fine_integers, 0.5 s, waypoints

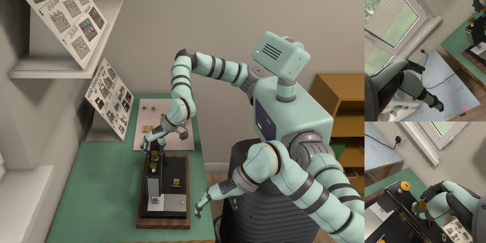R 542 35 258, 0 0 -100, 100 -9 0, 27, tips 13 19 105, 20 59 106, 5 59 105. L 413 364 342, 0 0 -100, -100 0 0, 81, tips 13 10 103, 18 -89 104, 3 -90 105. Base. Camera 604 809 966, -16 -79 -59, -98 18 3
54178,3461,25764,-23163,-21205,75,2724,1289,1909,10457,2015,5869,10557,496,5917,10508,41315,36423,34245,22194,-22168,-7,8060,1270,1034,10330,1782,-8904,10426,343,-8954,10525,0,0,0

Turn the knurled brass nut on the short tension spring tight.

54135,3416,25765,-9892,-29787,31,2764,1315,1903,10460,2026,5912,10565,495,5943,10519,41366,36289,34270,22205,-22209,-26,8060,1268,1032,10331,1783,-8904,10426,343,-8953,10525,5,11,2
